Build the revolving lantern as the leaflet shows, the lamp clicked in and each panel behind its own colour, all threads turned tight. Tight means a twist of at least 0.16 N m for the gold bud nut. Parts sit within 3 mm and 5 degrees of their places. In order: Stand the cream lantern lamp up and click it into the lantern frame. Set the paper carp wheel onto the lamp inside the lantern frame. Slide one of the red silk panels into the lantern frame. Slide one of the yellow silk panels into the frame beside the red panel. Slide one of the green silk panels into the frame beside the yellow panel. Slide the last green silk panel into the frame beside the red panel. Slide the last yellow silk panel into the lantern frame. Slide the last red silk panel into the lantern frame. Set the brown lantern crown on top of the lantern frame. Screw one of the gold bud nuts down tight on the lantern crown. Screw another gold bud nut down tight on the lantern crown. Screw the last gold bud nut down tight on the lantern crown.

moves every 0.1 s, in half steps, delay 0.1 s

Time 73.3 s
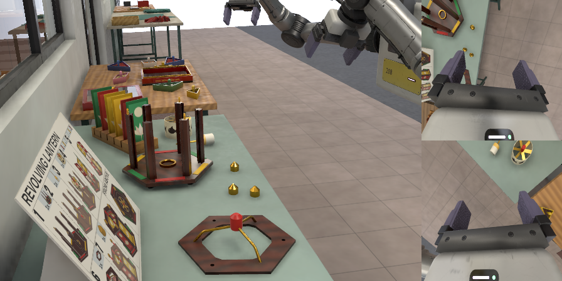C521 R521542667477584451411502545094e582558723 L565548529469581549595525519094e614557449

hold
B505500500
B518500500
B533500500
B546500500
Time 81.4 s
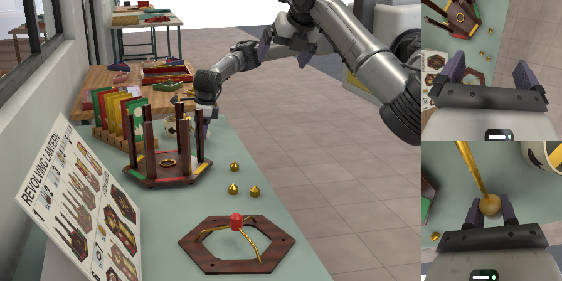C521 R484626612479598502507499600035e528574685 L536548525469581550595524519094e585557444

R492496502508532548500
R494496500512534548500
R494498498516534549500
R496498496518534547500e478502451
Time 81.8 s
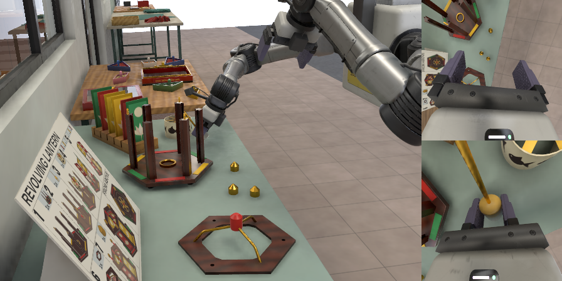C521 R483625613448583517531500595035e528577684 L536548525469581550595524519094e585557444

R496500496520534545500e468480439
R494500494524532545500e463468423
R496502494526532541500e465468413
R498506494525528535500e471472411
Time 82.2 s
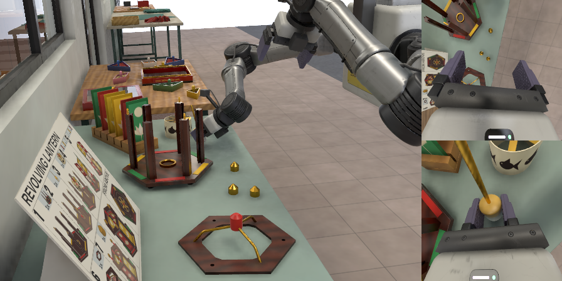C521 R482625612431557544554500584035e522574671 L536548525469581549595524519094e585557444

R498510494519522527500e481482423
R498512496513514517500e490492448
R500512500506508506500e495494470
hold
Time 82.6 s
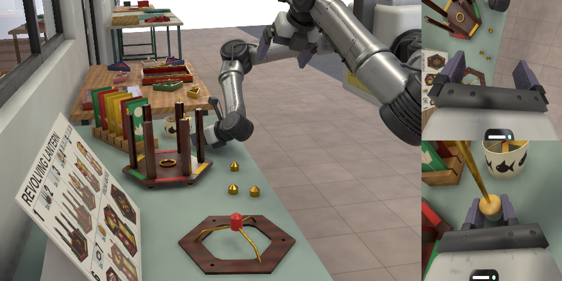C521 R481627610430538560565500576035e518570655 L536548525469581549595524519094e585557444

R500504500
hold
hold
R500500500500500500500
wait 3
R500500500500500500519
hold
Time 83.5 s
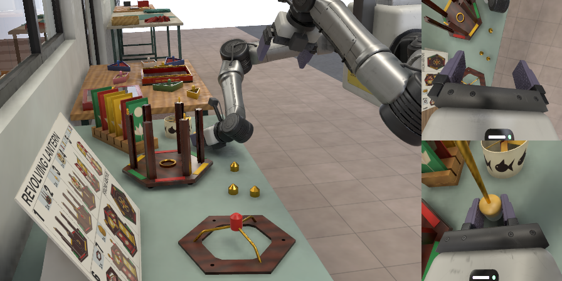C521 R481627611430537561566500575035e517569653 L536548525469581549595524519094e585557444

hold
hold
hold
hold
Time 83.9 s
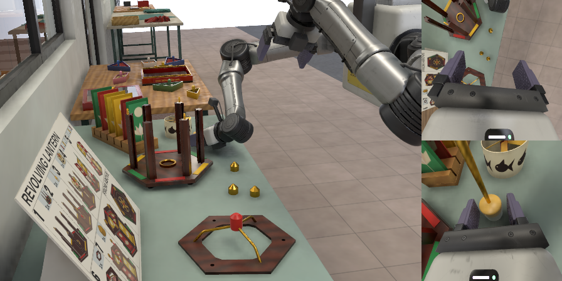C521 R481627610430537561566500575054e517570653 L536548525469581549595524519094e585557444

hold
R500502500e498492496
R500504502e496486490
R500502500e496484490
Re498490494
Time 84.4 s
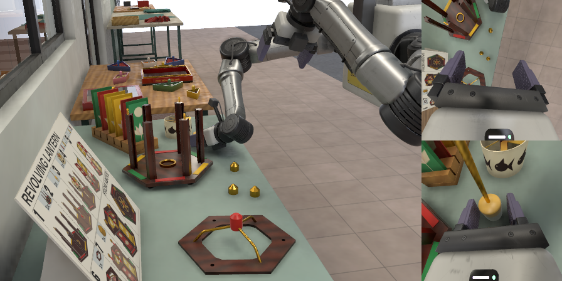C521 R481628611430537561566500575054e517568652 L536548525469581549595524519094e585557444

Re498490494
R500498500500496498500e496478494
R498492498496488494500e496466504
R496484498490480488500e499462526
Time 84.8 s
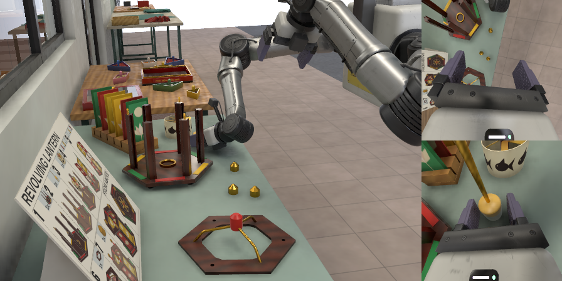C521 R481628610429538559564500577054e516565651 L536548525469581549595524519094e585557444

R494478500489470484500e502454548
R494474500487464479500
R496472498487460473500e511458574
R496468496489456472500e519462581
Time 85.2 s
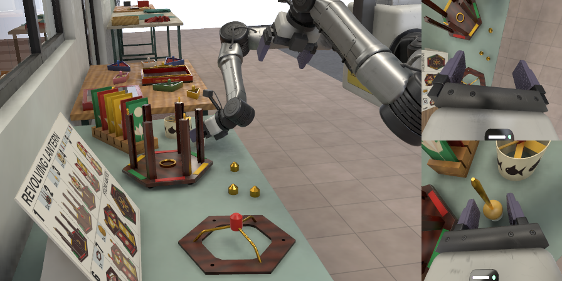C521 R480623610424553538545500589054e517555659 L536548525469581550595524519094e585557444

R496468496489456474500e521458573
R496466498491458472480
R496466496495458472500
R500472496497458472500
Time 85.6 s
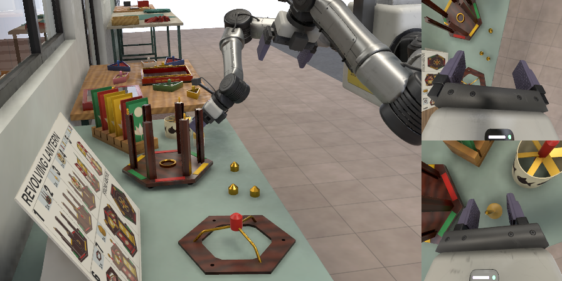C521 R480615609430570510513500599054e521546675 L536548525469581550595525519094e585557444

R500472498499462474500
R500476500501470480500
R500484500501480486500e510476510
R500492500500488492500
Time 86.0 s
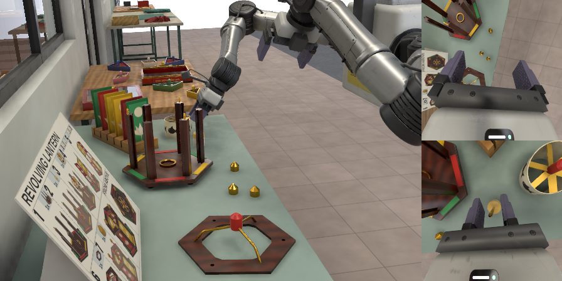C521 R480610609442581493488500599034e526539684 L536548525469581550595524519094e585557444

R500496500
hold
R500500500500500500500
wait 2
R502500498
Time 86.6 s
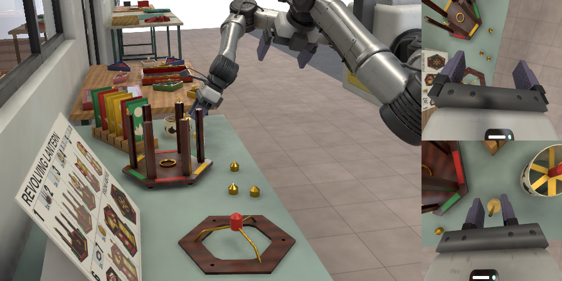C521 R480609609445583491484500599034e526537684 L536548525469581549595524519094e585557444

R502500496502500500466
hold
hold
hold
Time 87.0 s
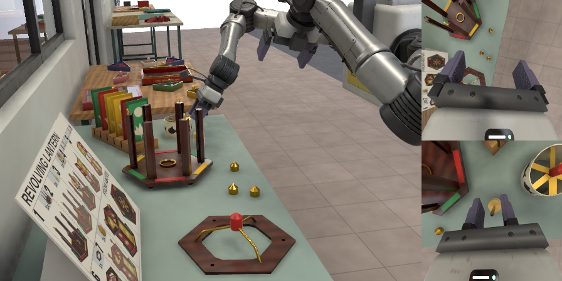C521 R480609608445583492484499599034e526537684 L536548525469581549595524519094e585557444

hold
hold
hold
hold
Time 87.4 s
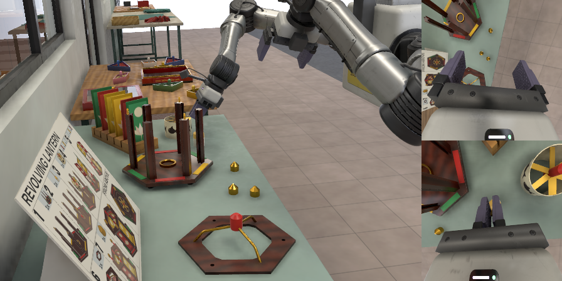C521 R480609608445583492484499599006e526537684 L536548525469581549595524519094e585557444

hold
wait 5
R500480500
R500452500
R500420500500496500500e518454513
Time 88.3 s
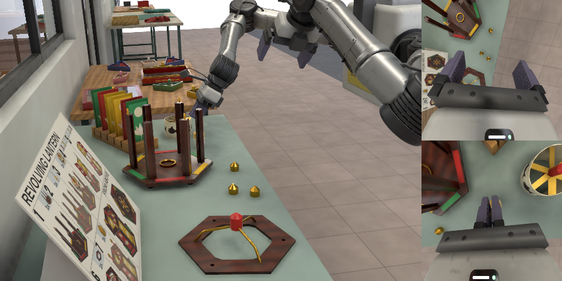C521 R480608608445583492484499599005e526536684 L536548525469581549595524519094e585557444

R500400498500492498500e523442515
R498384494500488498500e527438515
R494378488500488500500e526440507
R489380474500488500500e516446491
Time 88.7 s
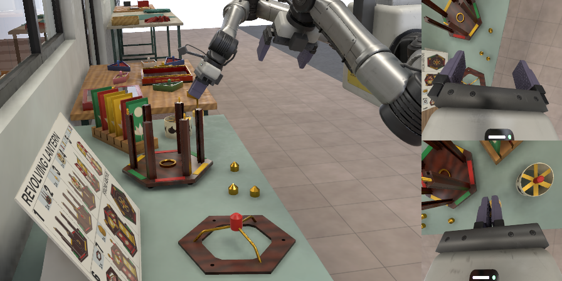C521 R480587608446583488479500598005e531525687 L536548525469581550595524519094e585557444

R484386455500486500500e507450472
R476398433498486500500e494456450
R473414415498486502500e485464431
R468434401500486502500
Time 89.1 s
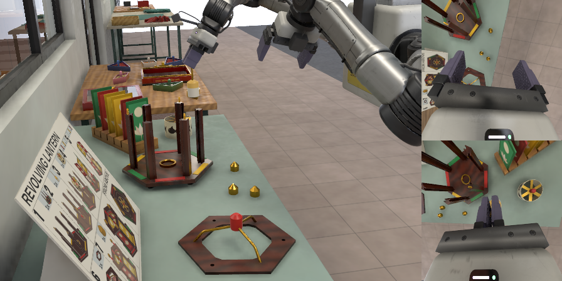C521 R477562599448583483469500595005e533514681 L536548525469581550595524519094e585557444

R464450391500486500500
R460470384500486500500
R460490384500486502500
R464518395500486502500
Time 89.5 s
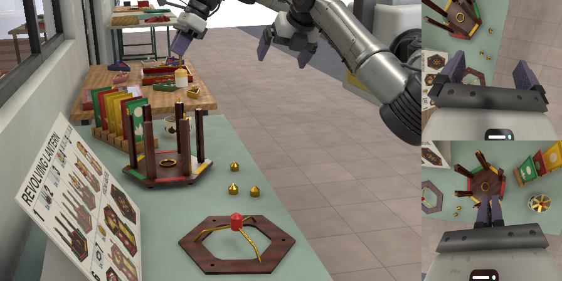C521 R469551576450584477459500591005e527511660 L536548525469581549595524519094e585557444

R471546409498484502500
R479576431498484500500e480544439
R484602453500486500500e481554463
R491620476500486502500e479562483
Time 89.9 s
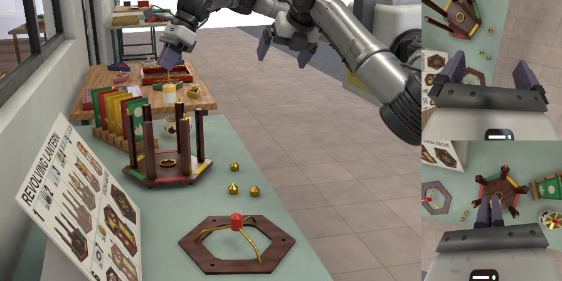C521 R463560555453583471449500586005e522518641 L536548525469581549595524519094e585557444

R498626492500488500500
R502614500500490500500
R502594500500492500500
R500566500
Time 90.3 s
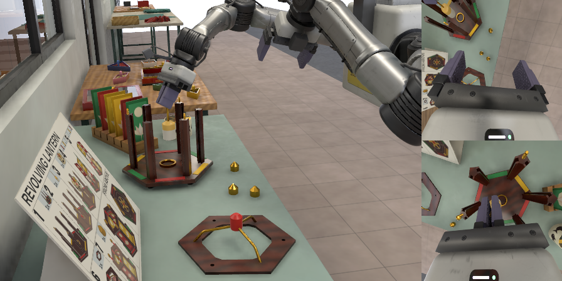C521 R462585552455583467441500581005e518532639 L536548525469581549595524519094e585557444

R500542500
R500518500
hold
hold
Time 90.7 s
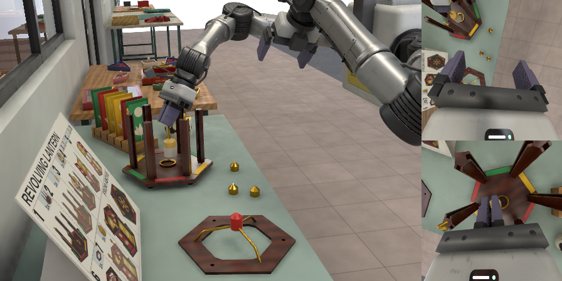C521 R462595552456583466440500580005e517537639 L536548525469581549595524519094e585557444

hold
R500500500
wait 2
R491502518
R483508531
R485522525
R494534512
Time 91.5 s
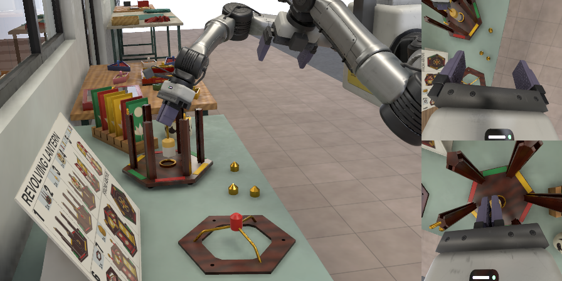C521 R460596555456583467440500580005e517538641 L536548524469581549595524519094e585557444

R500534502
R500528500
R500522500
R500520500
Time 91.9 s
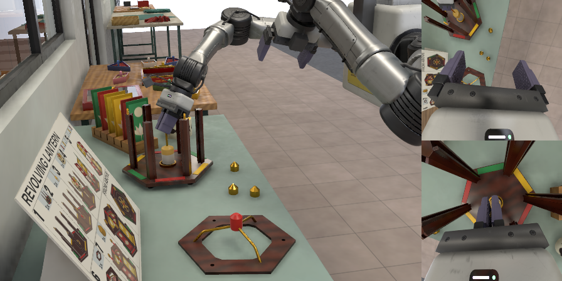C521 R459602556456583466440500580005e516542642 L536548524469581549595524519094e585557444

R502520500
R502528500
R502534500e500512496
R502540500e500512494
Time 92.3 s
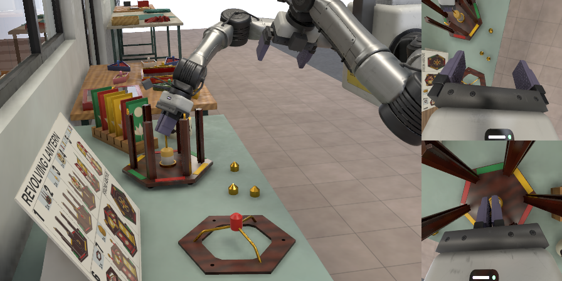C521 R459603556456583466440500580005e516543642 L536548525469581549595525519094e585557444

R502540502e498518494
hold
hold
hold
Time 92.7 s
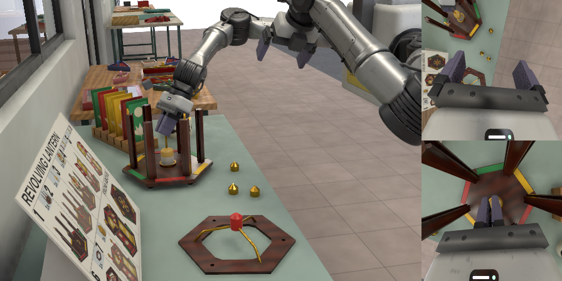C521 R459604556456583466440500580005e516542642 L536548525469581549595525519094e586557444

R502530502
R502518500
R502508500
R502500500500500500529
hold
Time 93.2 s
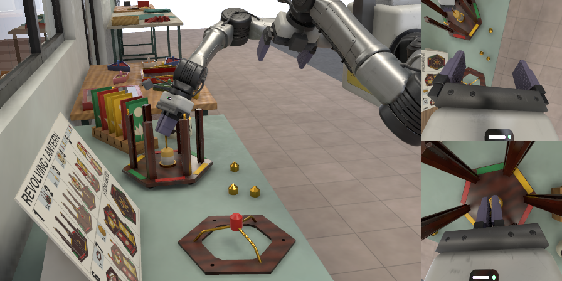C521 R459604556455583466440500580005e516542642 L536548525469581549595525519094e585557444

R500498500
hold
hold
hold
hold
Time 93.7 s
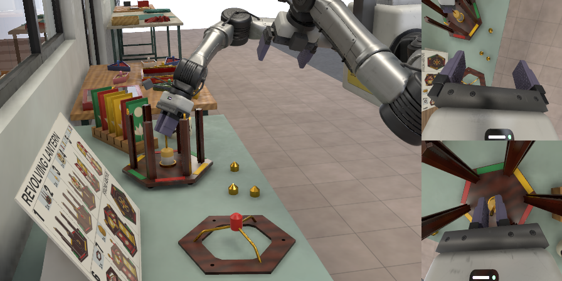C521 R459603556455583466440500580021e516542642 L536548525469581550595524519094e585557444

hold
hold
hold
R500478500
R500454500500500500506
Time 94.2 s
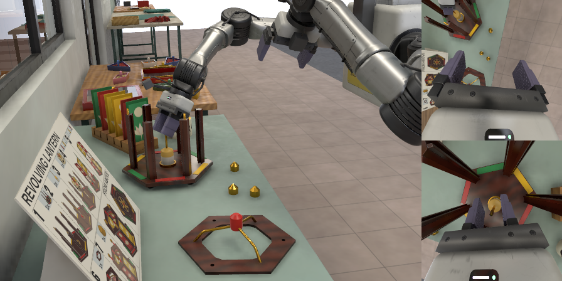C521 R459603556456583466440500580034e516542642 L536548525469581549595524519094e585557444

R500434502
R500426506500502500500
R499416522500508500500
R500416544500512500500e513446535
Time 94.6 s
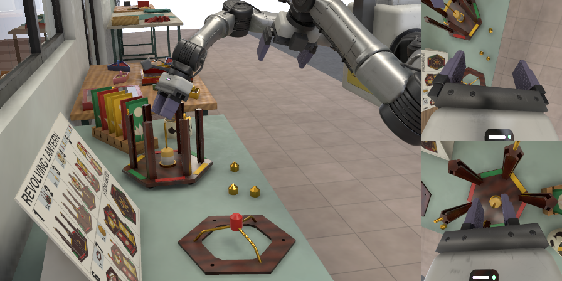C521 R459588557455583467441500580040e517535643 L536548525469581549595524519094e585557444

R501434574500516500500e518448561
R502460600500516500500
R502482618500516500500
R503496624500516500500
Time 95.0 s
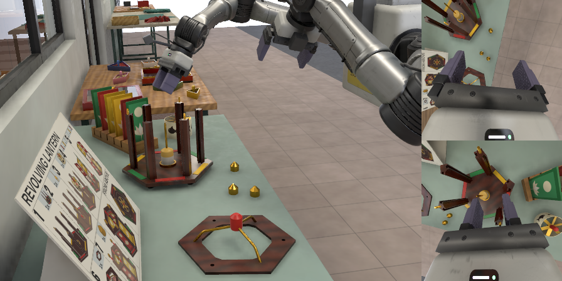C521 R459575575451583472450500587040e520525656 L536548525469581550595525519094e585557444

R503502628500516500500e532494601
R503500628500516500500e538496599
R503502628500516500500e540504596
R503506628500516500500e545510592
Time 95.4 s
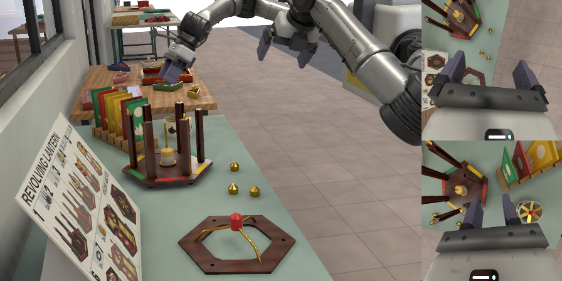C521 R460575603448582478461500592040e527524678 L536548525469581550595524519094e585557444

R503518626500516500500e545516584
R504532618502516500500e541524574
R502560598500518502500e530534557
R501586576500520502500e517538537
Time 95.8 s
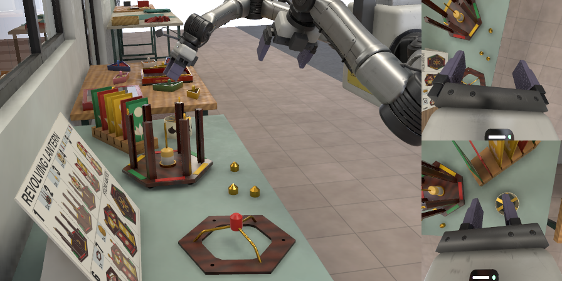C521 R461580630445582484473500596040e537527697 L536548525469581550595525519094e585557444

R500594546500516500500
R501588524500512500500
R500566508
R500542502
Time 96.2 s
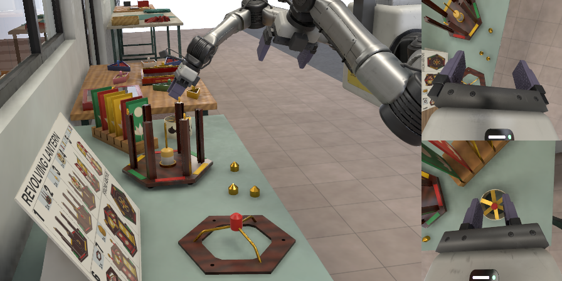C521 R461600639443582490483500599040e538536702 L536548525469581549595524519094e585557444

R500520500
hold
hold
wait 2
R500516498
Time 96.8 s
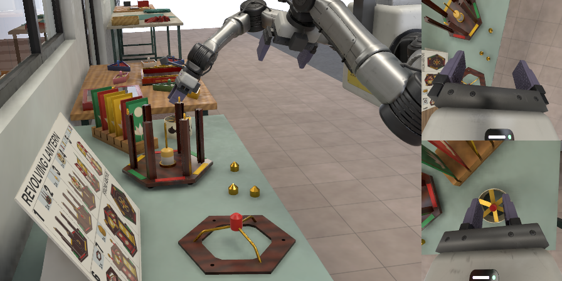C521 R461604639443582490484500599040e537539702 L536548525469581549595524519094e585557444

R500534498
R502546496500502500500e490518492
R502546496e488514488
R502538498
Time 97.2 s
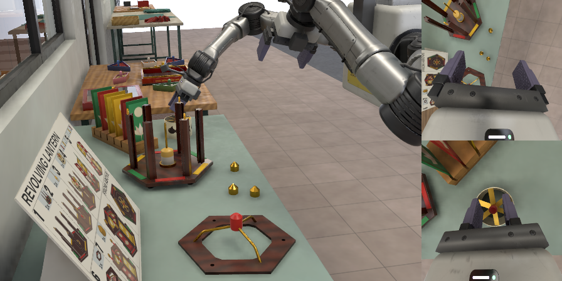C521 R461611638443582491484500599040e536542701 L536548525469581549595524519094e585557444

R502526500
R500514500
hold
hold
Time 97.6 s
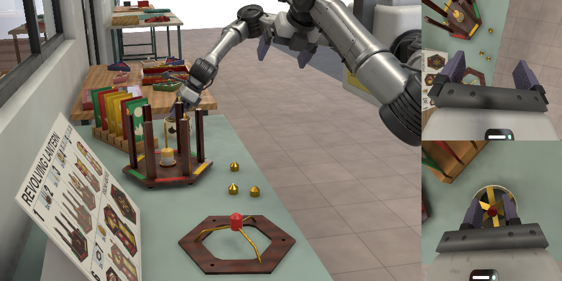C521 R461616638443582491484500599040e535544700 L536548525469581549595524519094e585557444

R500498500500500500473
hold
hold
hold
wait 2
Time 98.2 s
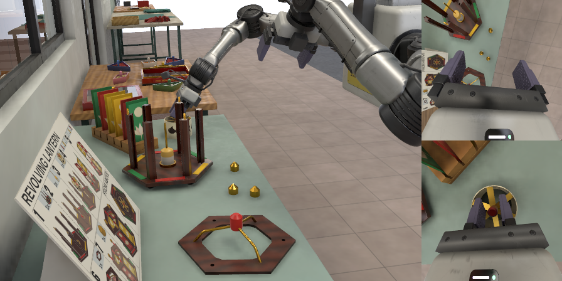C521 R461616638443582491484500599025e535544700 L536548525469581549595524519094e585557444

hold
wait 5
R500478500
R500452500
R500420500502498500500
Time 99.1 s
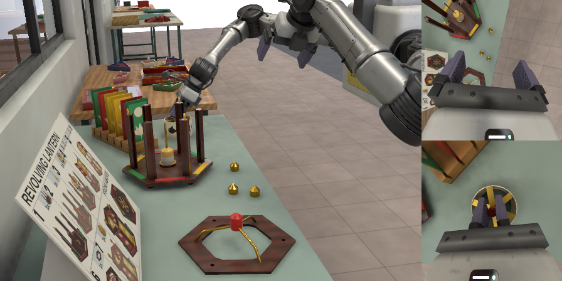C521 R461614638443581491484500599017e535543700 L536548525469581549595524519094e585557444

R500398496502496500500e516450509
R499384484500494500500e514444503
R497382470500492500500e506444490
R498386450500492500500e497448476
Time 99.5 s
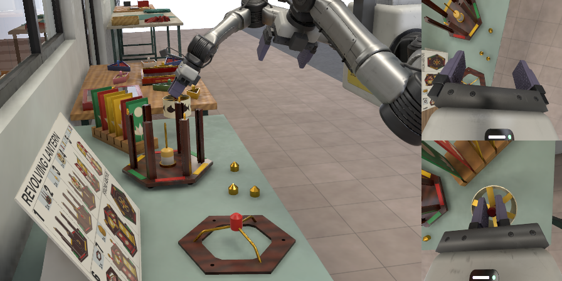C521 R461593637443581490482500598017e538534702 L536548525469581550595525519094e585557444

R497396430500492500500e486450457
R495414410500492500500e474454441
R496428396500492500500e469458427
R494444386500494500500e465464417
